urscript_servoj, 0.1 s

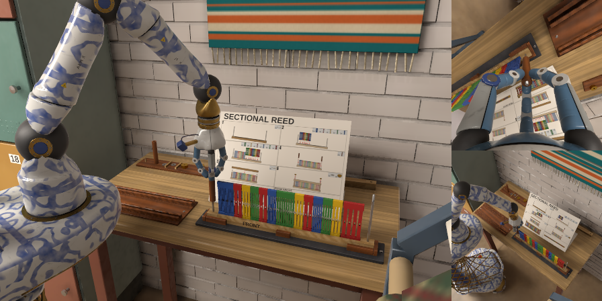R joints 29 25 6 116 -1 40 -73, 436 -160 160, 1 3 -100, 65 76 3, 11, tips 0 -13 146, 11 6 146, -13 8 146. Torso joints 585. Base. Camera -270 -881 664, 67 63 -39, 67 -74 -3
servoj([0.5026, 0.4322, 0.0963, 2.0169, -0.0155, 0.6932, -1.2721])
rq_move(235)
set_thumb([0.000, -0.013, 0.146])
set_index([0.011, 0.006, 0.146])
set_middle([-0.013, 0.008, 0.146])
set_torso([0.585])
set_base([0.000, 0.000, 0.0000])

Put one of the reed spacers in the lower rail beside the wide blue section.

servoj([0.4979, 0.4939, 0.0916, 2.0347, -0.0237, 0.6096, -1.2664])
rq_move(255)
set_thumb([-0.002, -0.003, 0.141])
set_index([-0.003, 0.001, 0.138])
set_middle([0.003, -0.002, 0.136])
